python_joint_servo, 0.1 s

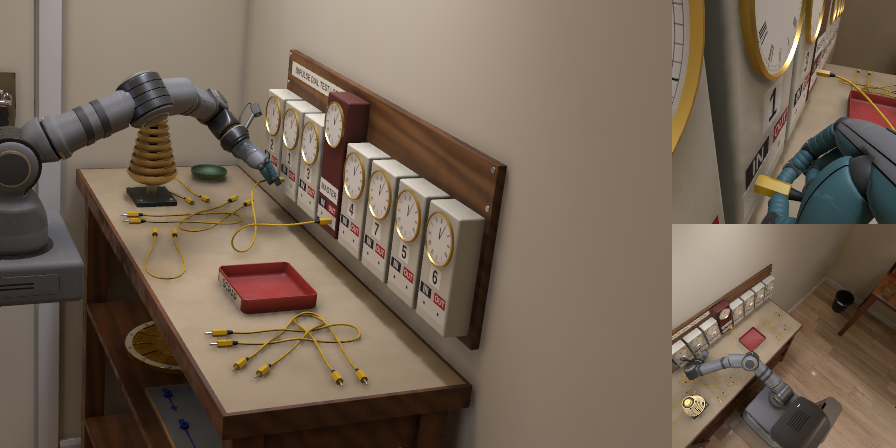R joints 4 62 59 73 79 -93 -12, 616 134 101, 63 -3 -78, -5 -100 0, 1, tips 13 29 90, 15 46 92, 5 38 53. Torso joints 533. Base. Camera -143 -1842 760, 39 86 -33, 92 -38 9
arm.servo_j([0.070, 1.085, 1.030, 1.274, 1.381, -1.618, -0.211])
arm.gripper.move(0.001)
arm.move_thumb(0.013, 0.029, 0.090)
arm.move_index(0.015, 0.046, 0.092)
arm.move_middle(0.005, 0.038, 0.053)
torso.move(0.533)
base.move(0.000, 0.000, 0.000)

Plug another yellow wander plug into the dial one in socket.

arm.servo_j([0.080, 1.073, 1.036, 1.300, 1.385, -1.619, -0.202])
arm.gripper.move(0.000)
arm.move_thumb(0.013, 0.028, 0.090)
arm.move_index(0.015, 0.045, 0.092)
